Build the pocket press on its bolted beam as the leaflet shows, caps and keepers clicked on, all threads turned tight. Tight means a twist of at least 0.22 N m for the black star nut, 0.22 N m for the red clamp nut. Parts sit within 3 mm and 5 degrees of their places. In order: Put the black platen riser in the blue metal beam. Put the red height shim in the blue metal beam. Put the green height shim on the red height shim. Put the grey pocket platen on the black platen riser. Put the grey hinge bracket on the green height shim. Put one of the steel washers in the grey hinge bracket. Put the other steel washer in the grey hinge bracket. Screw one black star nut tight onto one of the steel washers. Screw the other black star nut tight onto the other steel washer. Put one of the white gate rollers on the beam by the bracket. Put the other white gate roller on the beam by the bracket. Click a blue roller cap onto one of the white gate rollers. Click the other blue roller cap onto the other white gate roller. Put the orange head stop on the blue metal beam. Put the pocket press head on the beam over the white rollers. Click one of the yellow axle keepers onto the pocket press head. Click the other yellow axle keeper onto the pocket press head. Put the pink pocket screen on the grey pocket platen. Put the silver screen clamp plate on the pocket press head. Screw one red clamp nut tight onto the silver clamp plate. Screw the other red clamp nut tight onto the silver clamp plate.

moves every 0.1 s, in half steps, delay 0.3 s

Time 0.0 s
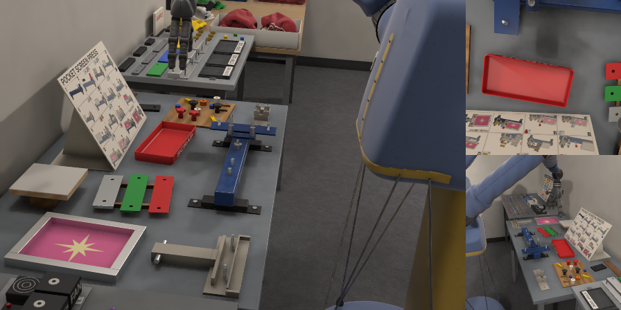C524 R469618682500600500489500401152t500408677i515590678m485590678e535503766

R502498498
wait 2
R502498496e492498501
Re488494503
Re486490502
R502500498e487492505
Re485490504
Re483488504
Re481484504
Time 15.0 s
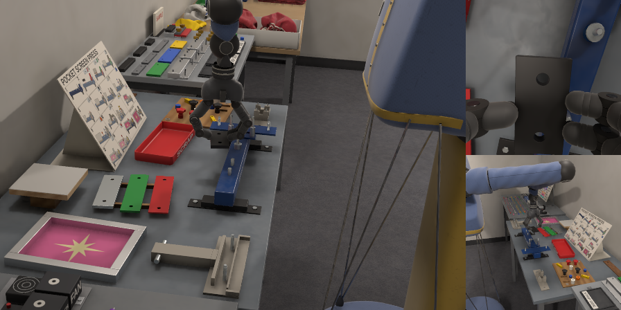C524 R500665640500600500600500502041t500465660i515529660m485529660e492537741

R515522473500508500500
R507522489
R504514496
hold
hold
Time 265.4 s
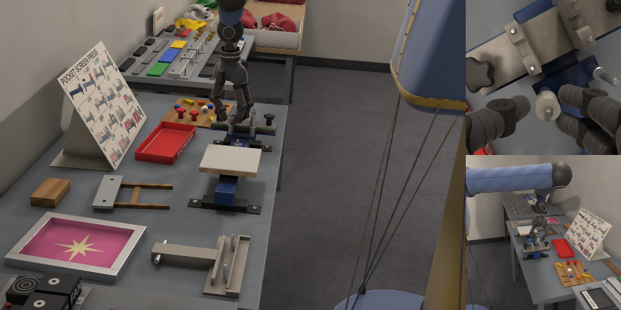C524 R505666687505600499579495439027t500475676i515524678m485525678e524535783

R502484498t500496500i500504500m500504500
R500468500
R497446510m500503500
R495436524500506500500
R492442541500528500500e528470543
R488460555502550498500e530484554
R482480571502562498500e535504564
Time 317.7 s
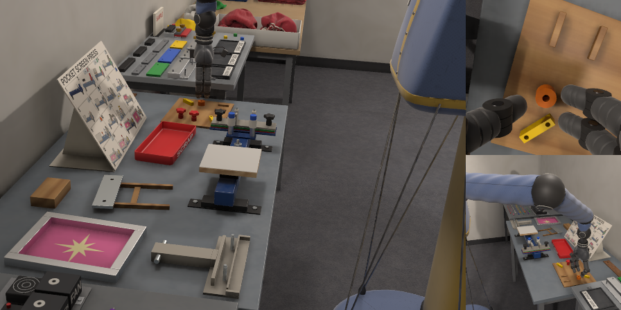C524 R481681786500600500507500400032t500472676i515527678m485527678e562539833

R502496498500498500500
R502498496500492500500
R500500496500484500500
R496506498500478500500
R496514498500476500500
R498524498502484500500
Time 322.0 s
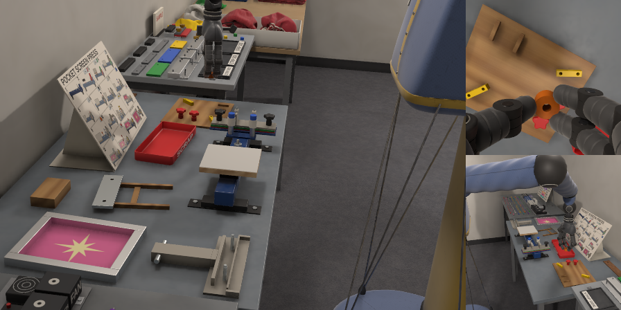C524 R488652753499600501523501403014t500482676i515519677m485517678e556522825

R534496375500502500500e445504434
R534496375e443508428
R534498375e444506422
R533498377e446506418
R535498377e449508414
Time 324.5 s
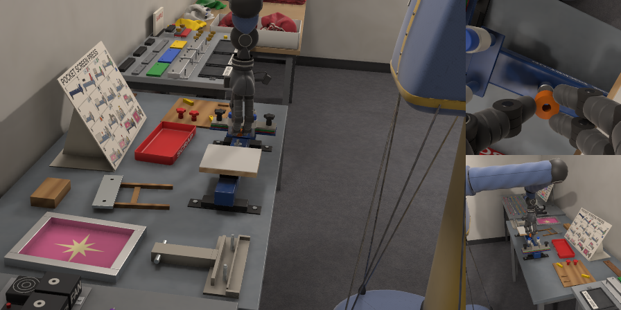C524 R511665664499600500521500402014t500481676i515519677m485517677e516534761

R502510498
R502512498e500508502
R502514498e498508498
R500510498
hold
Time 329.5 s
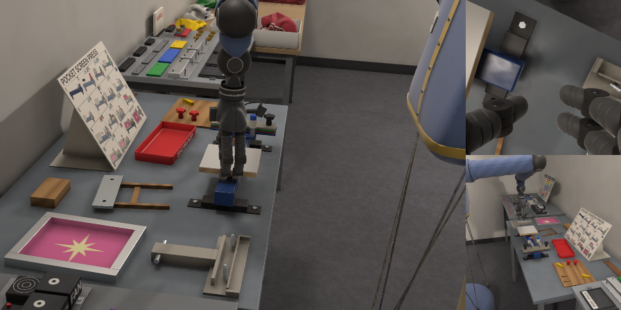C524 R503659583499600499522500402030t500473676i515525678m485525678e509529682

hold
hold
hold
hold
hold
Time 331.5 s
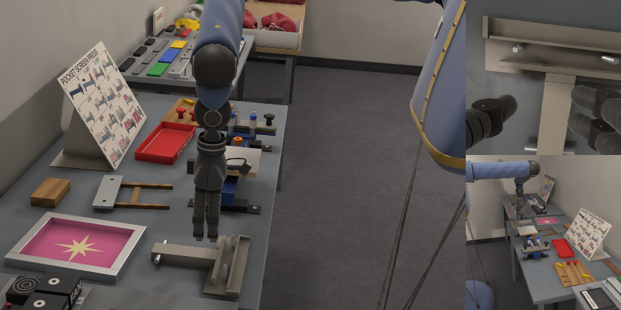C524 R493675542500600501490501401052t500462676i515537678m485537678e502546640

R500498498
hold
R502498498
hold
R502500498
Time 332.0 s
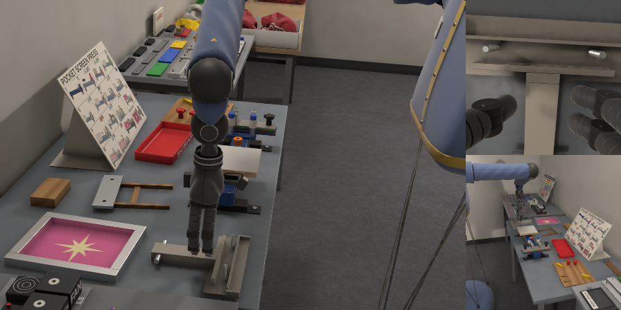C524 R492679538500600501486501401052t500462676i515537678m485537678e501550636

R502510502
R504522504498500500500
R502532502
R502538500e500526496
R502534498e501520492
R502522498
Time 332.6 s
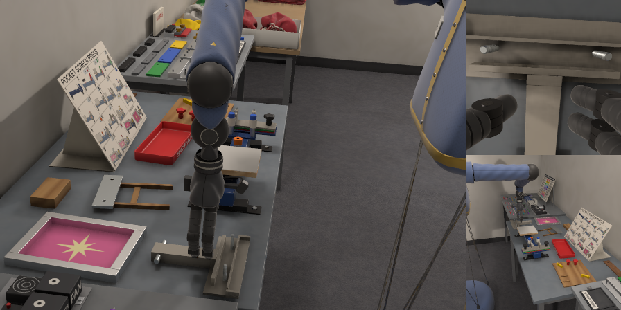C524 R492682539500600500486500401052t500462676i515537678m485537678e502552637

R502510498
hold
hold
Rt500503500i500497500m500496500
Rt500504500i500496500m500495500
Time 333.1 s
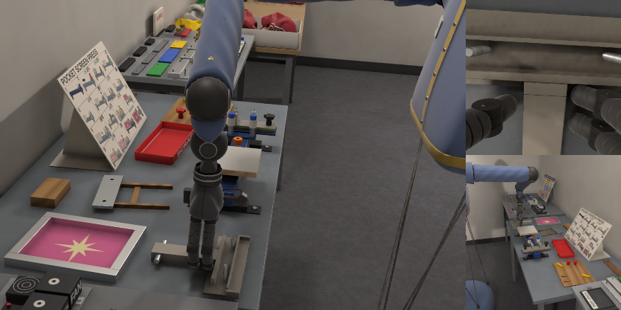C524 R492689539500600500486500401052t500462676i515537678m485537678e502556636

Ri500496500
Rt500504500i500496500m500495500
Rt500504500i500496500m500495500
Ri500496500
Rt500504500i500496500m500501500
Rt500504501i500496501
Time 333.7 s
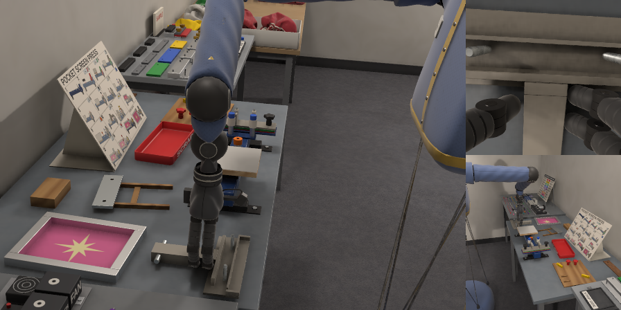C524 R492689539500600500486500401044t500466676i515533678m485532678e502556636

Rt500504499i500497499m500495499
Rt500516494i500487496m500485496
Rt500527488i500478492m500476492
Rt500531486i500475491m500474491
Rt500531486i500474491m500474491
Rt500531487
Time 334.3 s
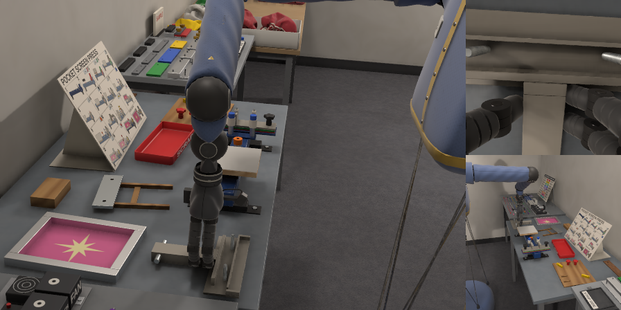C524 R492689539500600500486500401035t500471676i515528678m485529678e502556636

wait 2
R502482498
R502464498
R500438496
R502412498
R503390510
R506382523500502500500e505414531
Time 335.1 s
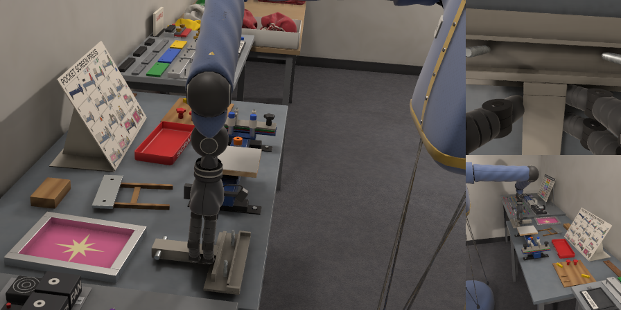C524 R493685539500600500486500401033t500472676i515528677m485528678e502555637

R509394549502514500500e510396541
R512416576502528498500e515408570
R515446602500538498500e518454598
R517472619500542498500e521484621
R519486627500542498500e525502621
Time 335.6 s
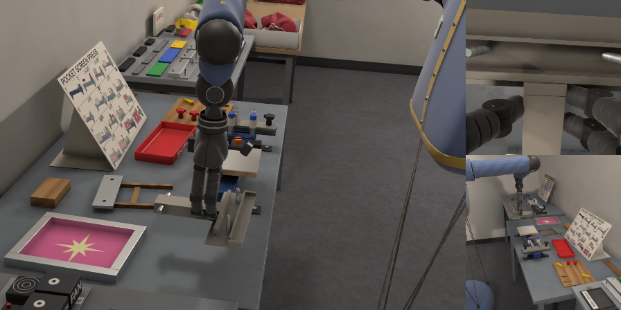C524 R494660546499600500480500402033t500472676i515528677m485528678e503535644

R519490627500542500500e533502626
R521490623500542500500e538504619
R523492621502542498500e543500621
R519490621502540498500e549500620
R519492625502540500500e557504621
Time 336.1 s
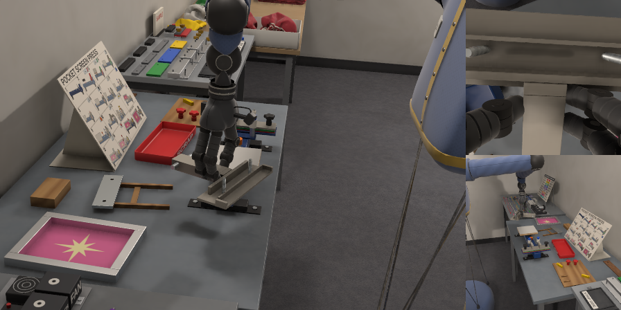C524 R498655578499600499445499416033t500472676i515528677m485528678e509529674

R519490625502540500500e564502619
R521490623500542500500e572500616
R519490623500542500500e578502613
R519490623502540498500e581508607
R521490623502540498500e587506604
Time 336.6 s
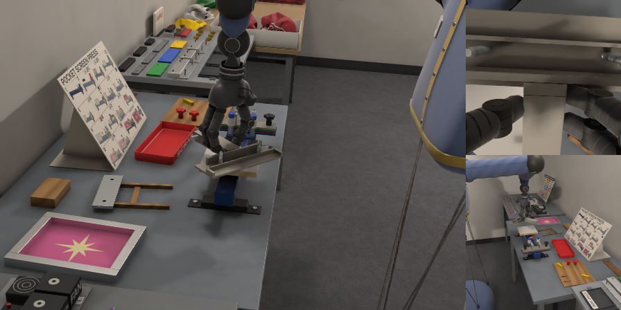C524 R503653611499600500419499442033t500472676i515528677m485528678e523529706

R519490621500540500500e596502601
R519488623500540500500e602506597
R521488623502542500500e603510590
R521490619502540500500e602510579
R518492613500538500500e599512569
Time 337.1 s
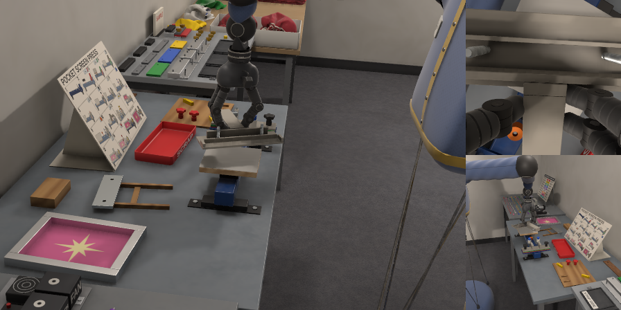C524 R508652643499600499403499476033t500472676i515528677m485528678e546530734

R514492594500532500500e587508556
R512494572502524500500
R508504541502514500500
R502510516502506500500
R502508504
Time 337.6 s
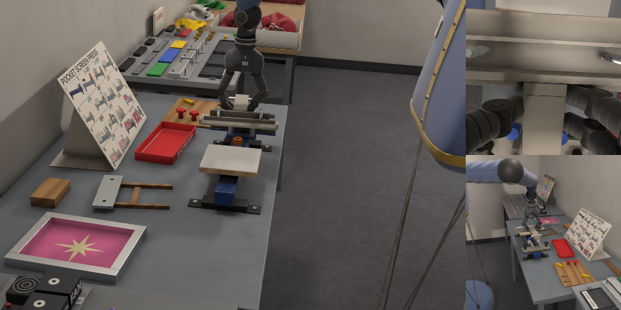C524 R513652672499600499400499509033t500472676i515528677m485528678e572532754

R502500498
R502494498500500500500
hold
hold
hold
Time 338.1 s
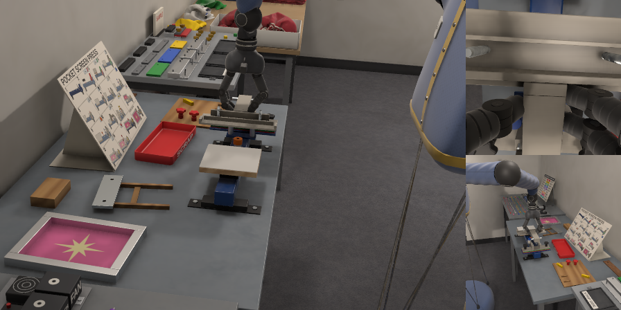C524 R513654677499600500401499513033t500472676i515528677m485528678e576534757

hold
hold
R501494494
hold
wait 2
R505504494502500500500
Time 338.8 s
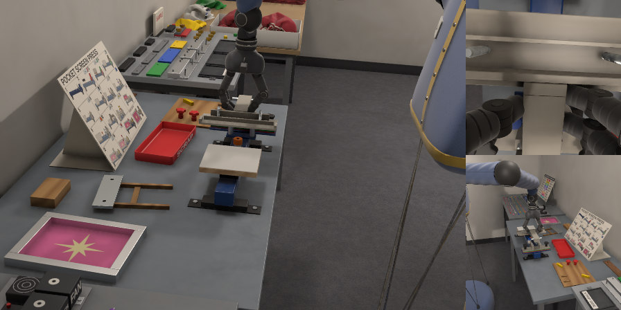C524 R513654677499600500401499513033t500472676i515528677m485528678e576534757

R505514490
R503516492502500502500
R502512496
R504512498
R502512498
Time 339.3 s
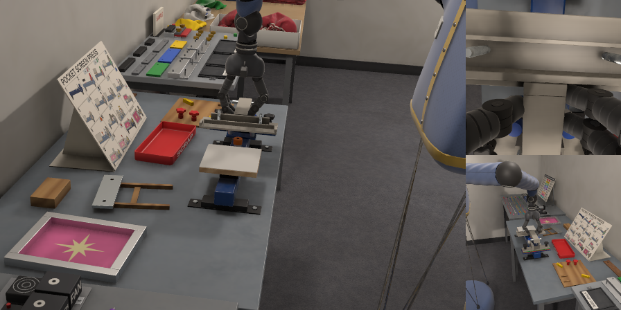C524 R513657676499600501401499513033t500472676i515528677m485528678e574535756

R500514498
R502518496
R502520496e496512498
R502518498e496506498
R502508498
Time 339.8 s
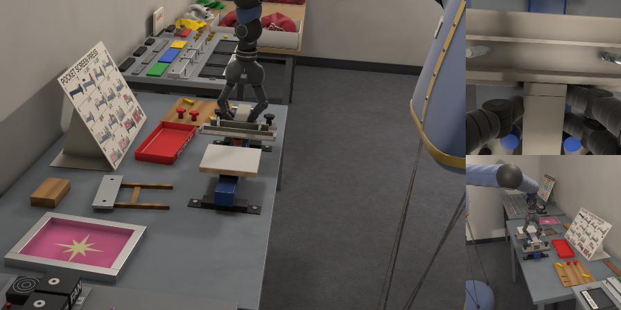C524 R513662676498600501401498513033t500472676i515528677m485528678e574538756

hold
hold
hold
hold
R500498498t500516495i500486496m500487497
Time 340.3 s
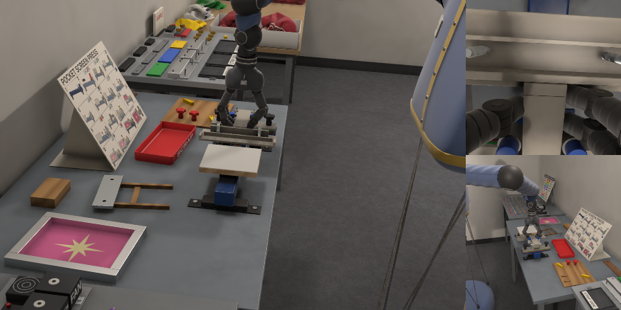C524 R514666676498600501401498513033t500472675i515528677m485528678e572539755

Rt500501500i500499500m500499500
Rt500499500i500501500m500501500
Rt500498500i500503500m500503500
R502500498t500497500i500504500m500503500
Rt500495500i500505500m500505500
Rt500494500
Ri500504500
hold
Rm500501500
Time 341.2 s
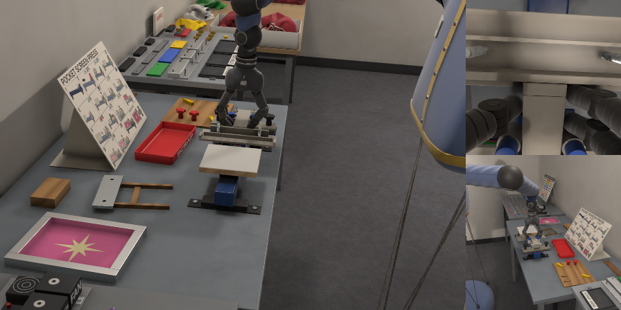C524 R513667676498600501401498513043t500467676i515532678m485532678e572539755

hold
hold
hold
hold
R502496498
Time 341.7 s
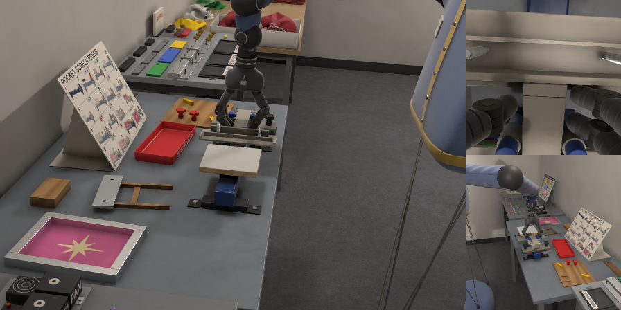C524 R513667676498600501401498513050t500463676i515536678m485535678e572539755

hold
hold
hold
R502482498
R502464500
R497438508
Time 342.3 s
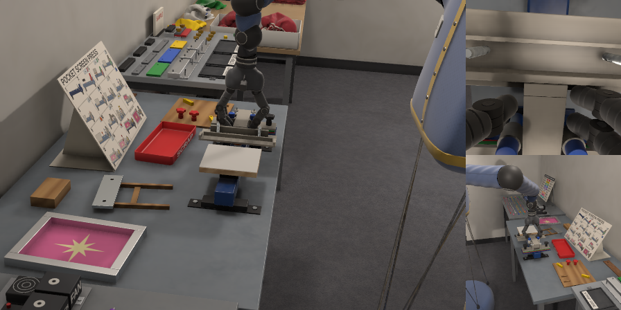C524 R513666676498600501401498513051t500463676i515536678m485535678e573539755

R491424523t500503500i500496500m500496500
R478426556500490498500t500511500i500488500m500488500e542472519
R466442589500478498500m500488500e554478524
R456468610502472498500t500510500i500490500m500495500e550490523
R453486618502472500500t500504500i500495500m500496500e542500519
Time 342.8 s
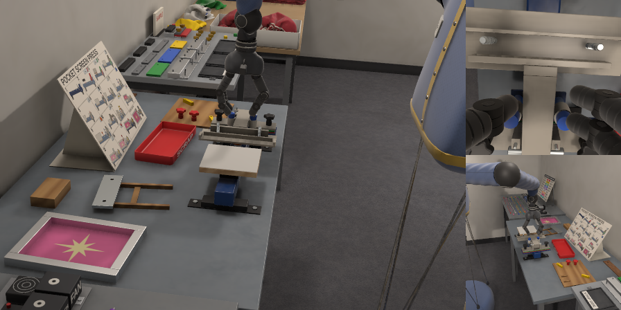C524 R512654679498600501401498513047t500464676i515534678m485534678e577535757

R451496619502472500500i500498500
R451496619502474500500t500510497i500492498m500489497
R453496620502474500500t500503499i500497499m500497499
R453498620502474500500t500510497i500491498m500492498e506500503
R453498618504472502500t500496502i500504501m500504501e496494498
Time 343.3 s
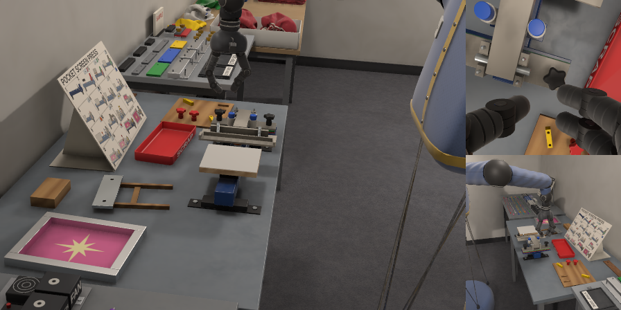C524 R500648709499600500401499488025t500475676i515523678m485523678e588532762

R451496619504472502500
R451498617502474500500
R451496619502474500500t500497501
R451498619504472502500m500501501e458494481
R453498620504472502500
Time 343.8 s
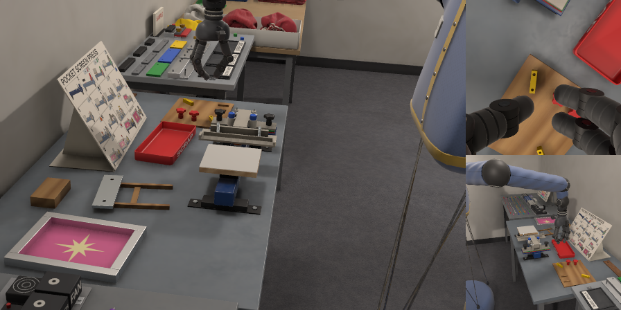C524 R487648741500600499407500464020t500478676i515521677m485521677e590532763

R451502615504472502500
R456512610504474500500
R462526588504478500500
R473542565504482500500
R483554542
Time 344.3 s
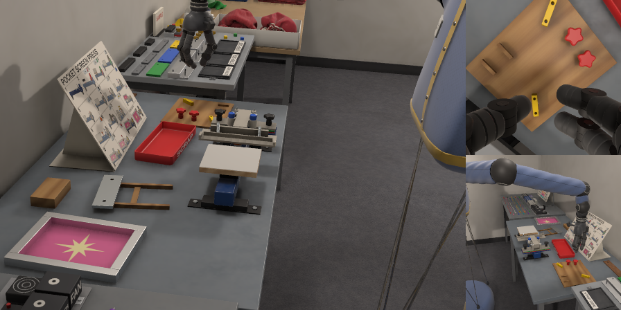C524 R475649773500600499418499442024t500476677i515522678m485522678e581532759

R489560525e458536477
R495566512e466546482
R498566504e473562487
R502568500
R502566496
